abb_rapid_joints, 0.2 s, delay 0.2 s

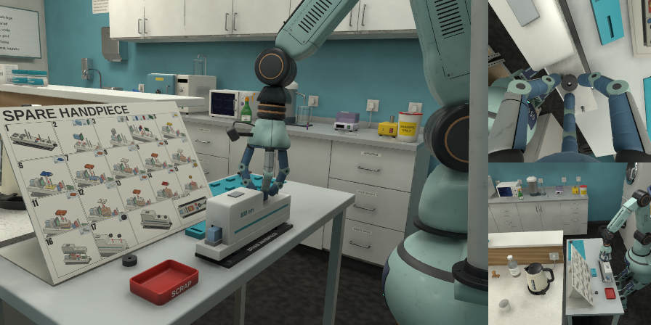R joints -17 4 131 5 36 66, 317 121 97, 0 9 -100, 59 -80 -7, 29, tips 0 -23 147, 19 11 146, -20 11 147. Torso joints 278. Base. Camera -75 800 327, 53 -82 -22, -83 -55 4
MoveAbsJ [-16.7,4.5,130.8,5.1,35.7,66.1], vmax, fine, tool0;
g_MoveTo 28.8;
Set_thumb [0.0,-22.6,146.9];
Set_index [19.2,10.9,146.0];
Set_middle [-19.7,11.0,146.8];
Set_torso [278.3];
Set_base [0.0,0.0,0.0];

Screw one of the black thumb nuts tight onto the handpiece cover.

MoveAbsJ [-17.0,5.3,130.9,4.9,34.7,25.5], vmax, fine, tool0;
g_MoveTo 7.4;
Set_thumb [0.0,-16.6,146.9];
Set_index [15.1,8.8,147.2];
Set_middle [-14.7,8.1,146.8];
